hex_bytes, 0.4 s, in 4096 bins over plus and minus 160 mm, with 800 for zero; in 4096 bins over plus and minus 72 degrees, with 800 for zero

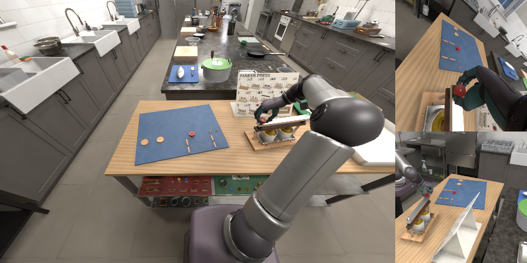R 343 474 506, 0 100 -1, -96 0 27, 25, tips 16 27 124, 24 66 125, 6 68 125, -10 40 64, -21 39 57. Base. Head 0 48. Camera 1511, 0 74 67, 100 0 0

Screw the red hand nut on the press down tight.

7FC80A8047F8800B6FE5480280E7F78027F37FD8007F47FA8027FE7C57FF8017D4800800800800800
